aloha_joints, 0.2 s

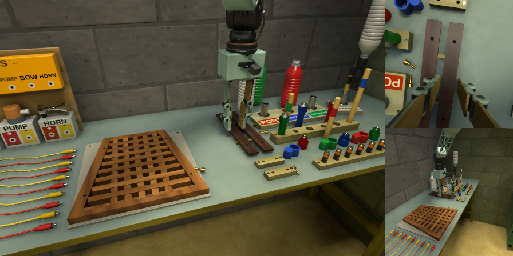R joints 42 69 60 0 50 -42, 782 -681 50, 0 0 -100, 0 100 0, 41. Torso joints 221. Base. Camera 152 -356 429, 84 -23 -50, -27 -96 -2
[0.737, 1.212, 1.054, 0.001, 0.874, -0.733, 0.23, 0.221, 0.000, 0.000, 0.000]

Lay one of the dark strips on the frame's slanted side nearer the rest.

[0.737, 1.221, 1.052, 0.001, 0.867, -0.732, 0.23, 0.221, 0.000, 0.000, 0.000]
